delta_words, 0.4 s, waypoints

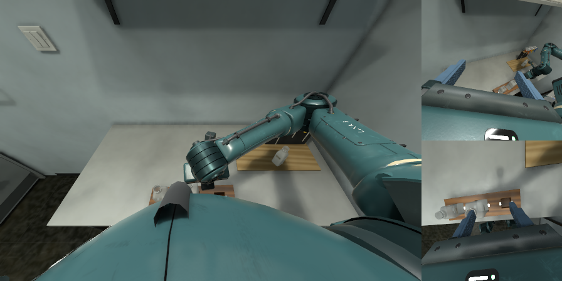R -15 424 206, -4 95 31, 99 0 12, 75. L -452 36 153, 49 42 76, 83 1 -55, 110. Base. Head -11 50. Camera 655, 0 76 65, 100 0 0

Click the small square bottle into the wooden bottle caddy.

R right 92 up 5 away 41 ccw 6 L right 0 tipaway 0 B500500500
